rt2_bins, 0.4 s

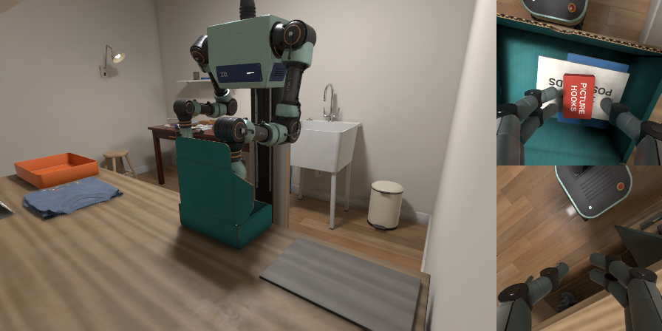R 208 -250 900, 0 0 -100, 50 86 0, 26, tips 0 -22 145, 12 21 147, -12 21 147. L 447 223 874, 0 0 -100, -14 99 0, 52, tips 0 35 145, 12 -34 146, -12 -34 146. Base. Camera 1011 708 1230, -76 -58 -29, -60 80 -2

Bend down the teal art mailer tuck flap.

0 128 128 128 128 128 128 203 128 128 128 128 128 128 128 128 128 88 137 149 129 129 145 197 128 118 128 128 138 128 128 138 128 128 128 128
